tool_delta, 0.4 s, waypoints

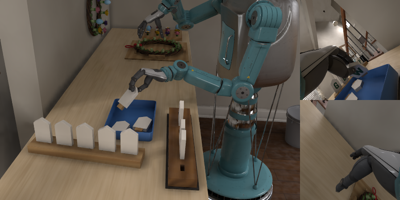R 17 455 1664, 0 100 0, -100 0 -7, 96, tips 15 -12 123, 21 106 124, 4 106 125. L -51 546 1183, -63 65 -44, 53 76 37, 8, tips 15 -37 123, 23 -60 125, 6 -60 125. Base. Camera 658, 1 45 89, 100 -2 0

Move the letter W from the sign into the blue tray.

R500500500 L499520518500500500501t500501500i500499500m500499500 B500500500
